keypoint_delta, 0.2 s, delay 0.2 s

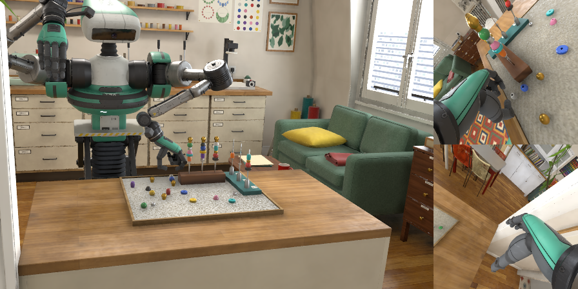R -436 139 1275, 0 100 0, 30 0 -95, 96, tips 15 -12 123, 21 106 124, 4 106 125, -13 107 122, -28 104 102. L -146 526 1609, 0 100 1, -99 0 -16, 16, tips 17 -25 106, 18 -69 108, 6 -44 74, -10 -41 66, -21 -39 60. Base. Camera 563, 1 25 97, 100 -5 0

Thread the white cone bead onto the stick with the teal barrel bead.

R500500500500501501500501501 L500530496506499499494500497t500495500i500505500m500500499r500500500l500500500
